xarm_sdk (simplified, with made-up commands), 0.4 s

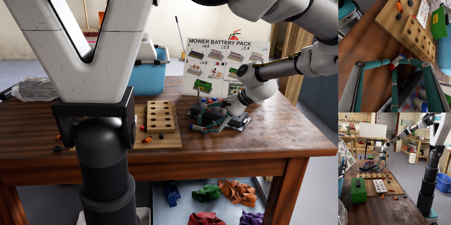R 493 -270 23, 26 61 -74, 94 0 33, 30, tips 0 -22 199, 19 10 199, -18 11 199. Base. Camera -447 -154 596, 88 2 -47, 3 -100 0
arm.set_servo_cartesian([493.3, -269.7, 23.2, 156.0, -35.5, 104.3])
arm.set_gripper_position(147)
arm.move_thumb(0.0, -22.2, 198.9)
arm.move_index(18.5, 10.3, 198.6)
arm.move_middle(-18.5, 10.6, 199.0)
base.move(0.0, 0.0, 0.0)

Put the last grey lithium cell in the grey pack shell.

arm.set_servo_cartesian([494.0, -267.0, 18.0, 156.0, -35.6, 103.9])
arm.set_gripper_position(172)
arm.move_thumb(0.0, -24.7, 200.1)
arm.move_index(20.4, 11.4, 199.2)
arm.move_middle(-20.8, 12.1, 199.6)
base.move(-0.1, 0.0, 0.0)
